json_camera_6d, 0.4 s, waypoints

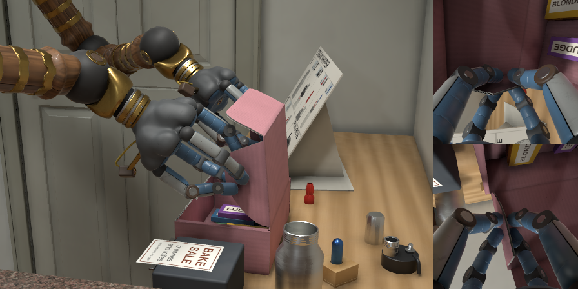R 28 52 942, 82 55 18, 50 -83 26, 15, tips 0 -18 179, 17 0 180, -2 16 179, -18 0 179. L 83 -11 1136, 71 67 -21, -68 57 -46, 16, tips 0 17 179, 18 -2 179, 0 -18 179, -19 1 179. Base. Camera 494, 0 -95 -30
{"right": {"position": [0.028, 0.052, 0.942], "rotation": [-0.291, 0.122, 0.949, 0.500, -0.826, 0.260], "gripper": 0.015, "thumb": [0.000, -0.018, 0.179], "index": [0.017, 0.000, 0.180], "middle": [-0.002, 0.016, 0.179], "ring": [-0.018, 0.000, 0.179]}, "left": {"position": [0.083, -0.011, 1.136], "rotation": [0.187, -0.472, -0.861, -0.679, 0.571, -0.461], "gripper": 0.016, "thumb": [0.000, 0.017, 0.179], "index": [0.018, -0.002, 0.179], "middle": [0.000, -0.018, 0.179], "ring": [-0.019, 0.001, 0.179]}, "base": [0.000, 0.000, 0.000]}

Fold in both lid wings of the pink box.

{"right": {"position": [0.025, 0.056, 0.947], "rotation": [-0.275, 0.160, 0.948, 0.449, -0.850, 0.275], "gripper": 0.000, "thumb": [0.000, -0.013, 0.176], "index": [0.008, 0.000, 0.174], "middle": [0.000, 0.008, 0.175], "ring": [-0.009, 0.000, 0.175]}, "left": {"position": [0.077, -0.005, 1.137], "rotation": [0.131, -0.491, -0.861, -0.660, 0.605, -0.446], "gripper": 0.000, "thumb": [0.000, 0.011, 0.177], "index": [0.008, 0.000, 0.175], "middle": [0.000, -0.010, 0.175], "ring": [-0.012, 0.000, 0.175]}, "base": [0.000, 0.000, 0.000]}
